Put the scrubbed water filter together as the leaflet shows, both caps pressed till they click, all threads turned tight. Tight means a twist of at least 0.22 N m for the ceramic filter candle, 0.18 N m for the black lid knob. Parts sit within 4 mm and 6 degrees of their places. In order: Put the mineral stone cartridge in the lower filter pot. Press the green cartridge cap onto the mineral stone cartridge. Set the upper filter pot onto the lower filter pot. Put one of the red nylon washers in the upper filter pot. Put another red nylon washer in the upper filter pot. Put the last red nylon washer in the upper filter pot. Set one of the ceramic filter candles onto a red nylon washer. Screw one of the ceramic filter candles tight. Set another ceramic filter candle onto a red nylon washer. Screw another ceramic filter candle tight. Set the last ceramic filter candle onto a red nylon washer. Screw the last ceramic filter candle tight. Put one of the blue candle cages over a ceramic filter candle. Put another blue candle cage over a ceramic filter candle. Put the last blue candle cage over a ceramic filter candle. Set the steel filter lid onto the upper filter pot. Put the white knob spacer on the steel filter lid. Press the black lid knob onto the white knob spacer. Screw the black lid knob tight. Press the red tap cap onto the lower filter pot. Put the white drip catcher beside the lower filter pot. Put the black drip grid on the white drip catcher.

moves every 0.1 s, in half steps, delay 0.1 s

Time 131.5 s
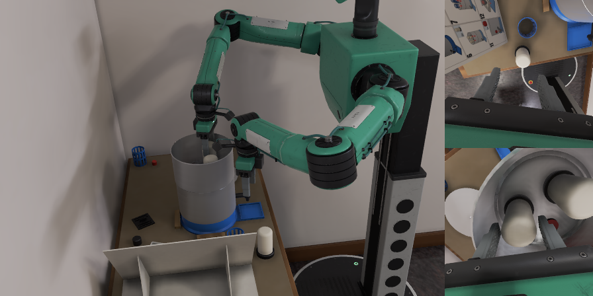C531 R475717612500600500498500400060e499629697 L506713546500600500530500595058e550641465

R503500503500384500500
R503498503500382500500e498512501
R504500502500382500500
R503500500500384500500
R501500502500384500500e499508498
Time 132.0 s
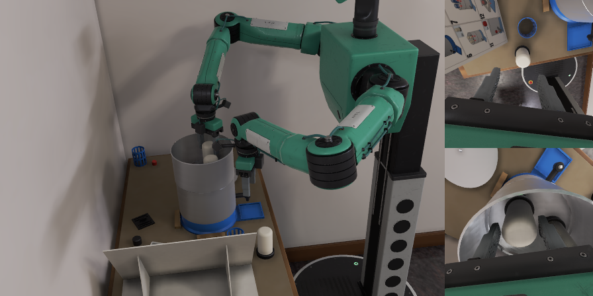C531 R476717612500600500581500442060e499632698 L506713546500600500530500595058e550640465

R501496502500384500500
R504496502500382500500
R504498502502382499500
R503500503502382499500
R501500502499384498500e499508498
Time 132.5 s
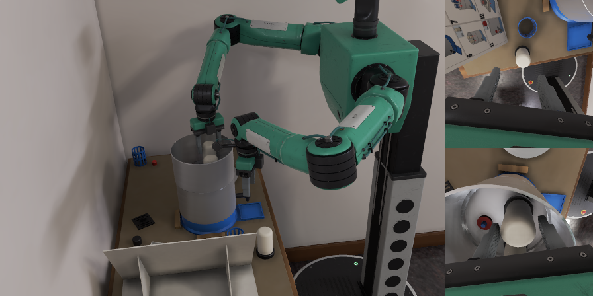C531 R476717612500600500590500545060e499634698 L506713546500600500530500595058e550641465

R501498502499384498500
R501498502500384500500
R503498503500384500500
R503498503500384500500e499508498
R503498503500382500500
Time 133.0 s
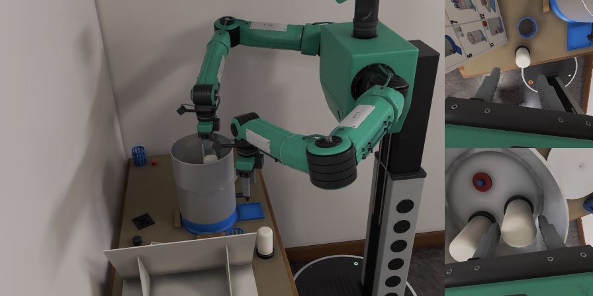C531 R476717612500600500503500600060e499636699 L506713545500600500530500595058e550640465

R501500502500382500500
R501500502500388500500e499502496
R501498502500396500500
R504496502500424500500
R504498502500464500500
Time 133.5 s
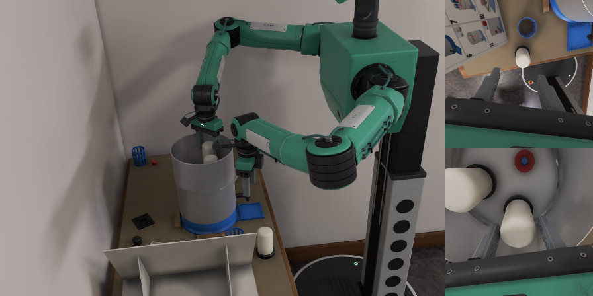C531 R475717612500600500412500547060e499637699 L506713546500600500530500595058e550641465

R503500503500490500460
R501500502500500500460
R501498502500500500460
R501498502500500500490
R501500502500522500490
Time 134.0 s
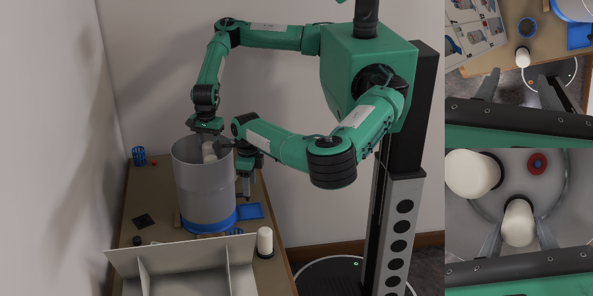C531 R476717612500600500408500538048e499637699 L506713546500600500530500595058e550641465

R501504502500560500490
R501506502501592502500
R501508502501608502500
R501508502501614502500e499498496
R501508502501618502500e498496491
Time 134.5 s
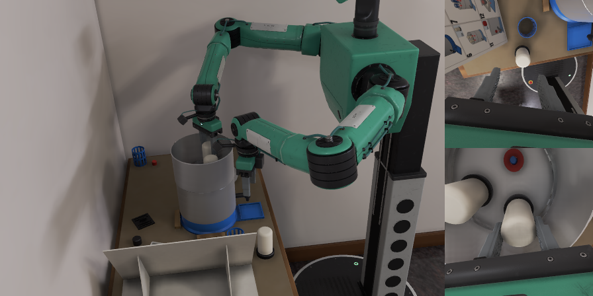C531 R476717612500600500445500583048e499637699 L506713546500600500530500595058e550641465

R501506502501618502500e499498496
R500506503501618502500
R501506504501618502500
R501506504501618502500e498498491
R501506504501620502500
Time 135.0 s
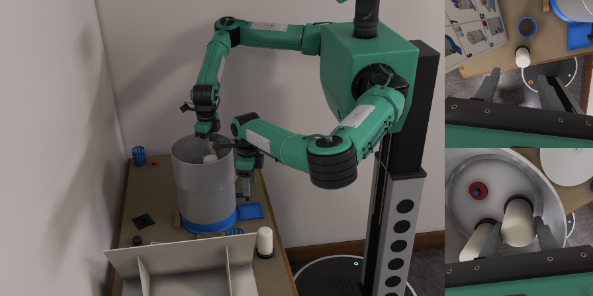C531 R476717612500600500556500583048e499635699 L506713545500600500530500595058e550641465

R501506504501618502500
R501506504501618502500e499492493
R501506504501618502500
R501506504501618502500
R502506506501618502500
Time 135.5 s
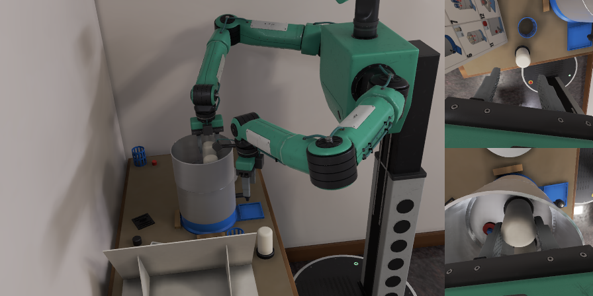C531 R476717612500600499599500489048e499634698 L506713545500600500530500595058e550641465

R504506505501618502500e498496491
R504506505501620502500
R504506505500618500500
R504506505500618500500e498494488
R504506505500618500500
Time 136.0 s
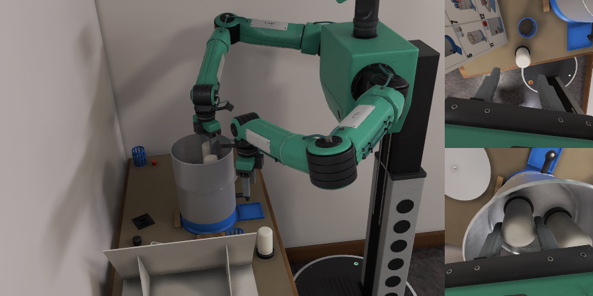C531 R475718612500600499537499407048e499631697 L506713545500600500530500595058e550641465

R505506503500618500500
R504506502500618500500
R504506502500618500500e498492488
R504506502500618500500
R504506502500618500500
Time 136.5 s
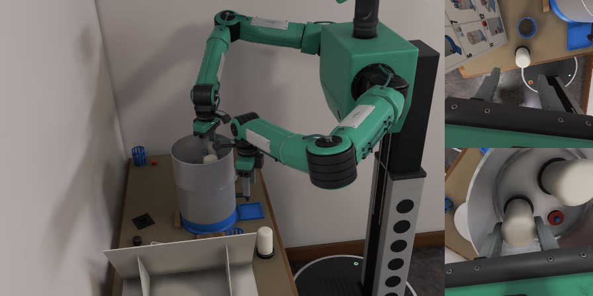C531 R475718612500600500435500424048e499628696 L506713546500600500530500595058e550640466

R504504502500612500500
R504500502500604500500
R503498500500578500500e501486492
R503496500500538500500
hold
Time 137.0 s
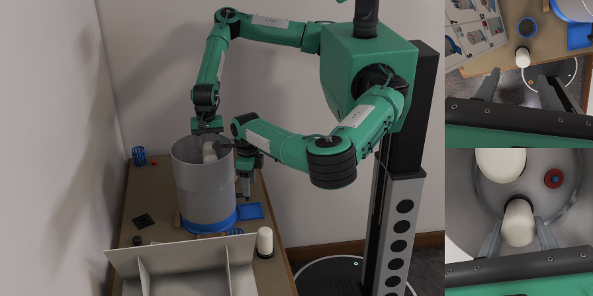C531 R476718612500600500400500500048e499625695 L506713546500600500530500595058e550641465

hold
hold
R501496502500500500512
hold
hold
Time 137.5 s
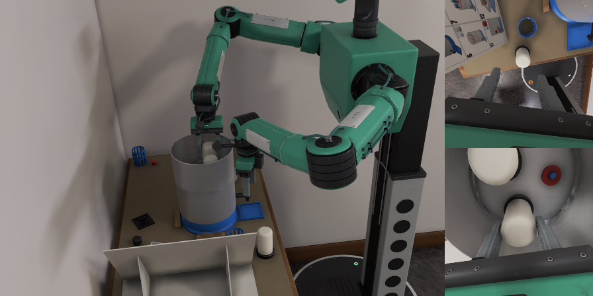C531 R475717612500600500400500501060e499625695 L506713546500600500530500595058e550640465

hold
R503500503500478500500
R503500503500438500500
R503500503500406500500
R504498502500388500500
